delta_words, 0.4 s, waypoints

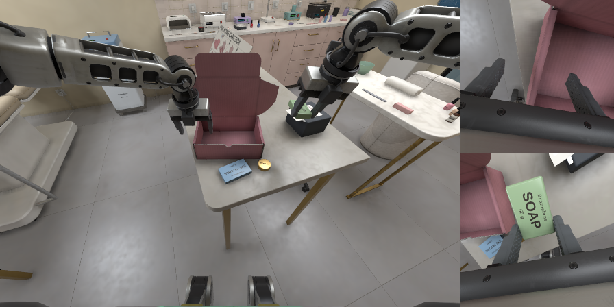R 210 261 385, -11 96 24, 99 10 4, 46. L -117 357 420, 0 98 21, 100 0 1, 90. Base. Head 0 49. Camera 435, 0 75 66, 100 0 0

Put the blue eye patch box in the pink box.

R right 0 close 3 L right 34 up 46 near 39 tipnear 2 ccw 7 B500500500
